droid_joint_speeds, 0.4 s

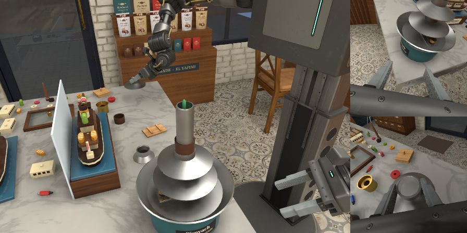R joints 76 69 -118 113 -51 -75 -1, 445 -586 119, 51 -64 -57, -78 -62 0, 49. L joints 66 79 -109 127 2 -16 -113, 450 314 168, 62 -52 -59, -64 -77 0, 66. Torso joints 823. Base. Camera 833 530 615, -41 -75 -53, -87 49 -2

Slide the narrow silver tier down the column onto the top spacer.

[-0.01, -0.22, 0.48, 0.38, -1.07, -0.01, 0.52, 0.60, 0.01, 0.00, 0.00, 0.00, -0.01, 0.00, 0.01, 0.40, -0.002, 0.000, 0.000, 0.000]
